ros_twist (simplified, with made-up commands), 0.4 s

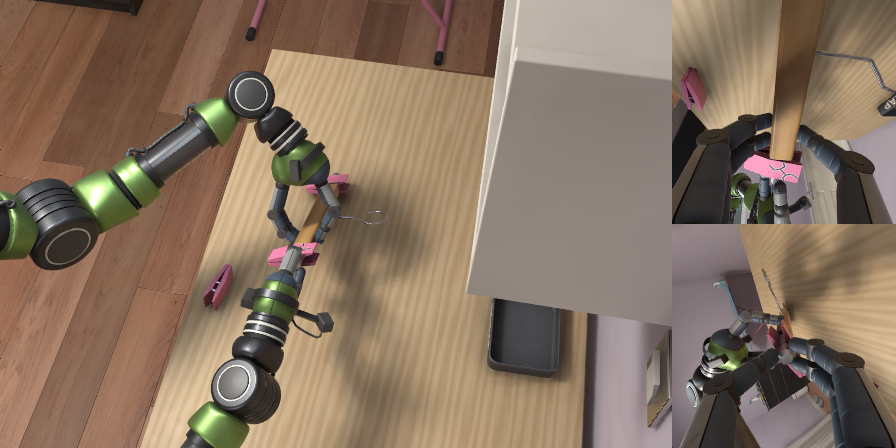R 610 -28 166, 70 54 -47, -45 -18 -87, 9, tips 0 -13 145, 12 14 146, -12 13 147. L 674 23 129, -33 -48 -81, 68 -72 15, 22, tips 0 20 145, 12 -18 146, -12 -19 146. Base. Camera 206 -619 1308, 36 44 -82, 76 -65 -1

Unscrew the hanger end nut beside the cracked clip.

right_twist: {linear: {x: -0.004, y: 0.004, z: -0.001}, angular: {x: -1.22, y: -0.93, z: 0.82}}
right_gripper: {position: 0.000}
right_thumb: {thumb_x: 0.000, thumb_y: 0.003, thumb_z: 0.000}
right_index: {index_x: 0.000, index_y: -0.004, index_z: -0.002}
right_middle: {middle_x: 0.000, middle_y: -0.004, middle_z: -0.001}
left_twist: {linear: {x: 0.000, y: 0.000, z: 0.000}, angular: {x: 0.00, y: 0.00, z: 0.00}}
left_gripper: {position: 0.007}
left_thumb: {thumb_x: 0.000, thumb_y: 0.000, thumb_z: 0.000}
left_index: {index_x: 0.000, index_y: 0.000, index_z: 0.000}
left_middle: {middle_x: 0.000, middle_y: 0.000, middle_z: 0.000}
cmd_vel: {linear: {x: 0.000, y: 0.000}, angular: {z: 0.000}}
